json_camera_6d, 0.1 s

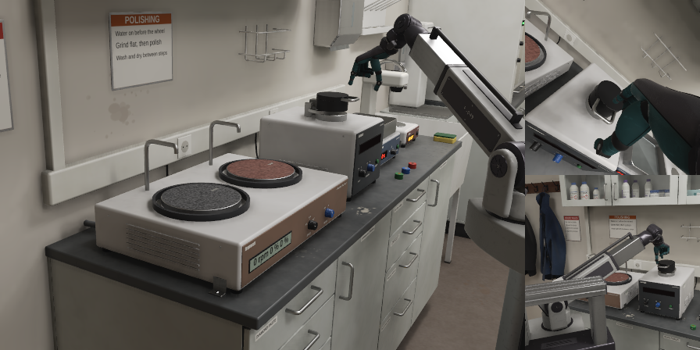R 333 -301 1970, -10 93 34, -86 -25 44, 48, tips 15 1 122, 15 92 122, 6 36 87, -8 32 78, -18 32 71. Camera 661, 3 -95 -30
{"arm": {"position": [0.333, -0.301, 1.970], "rotation": [-0.499, 0.254, -0.829, -0.861, -0.251, 0.442], "gripper": 0.048, "thumb": [0.015, 0.001, 0.122], "index": [0.015, 0.092, 0.122], "middle": [0.006, 0.036, 0.087], "ring": [-0.008, 0.032, 0.078], "little": [-0.018, 0.032, 0.071]}}

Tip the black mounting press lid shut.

{"arm": {"position": [0.353, -0.320, 1.953], "rotation": [-0.498, 0.253, -0.829, -0.862, -0.249, 0.442], "gripper": 0.049, "thumb": [0.015, 0.001, 0.122], "index": [0.015, 0.093, 0.122], "middle": [0.006, 0.036, 0.086], "ring": [-0.008, 0.031, 0.077], "little": [-0.018, 0.032, 0.071]}}
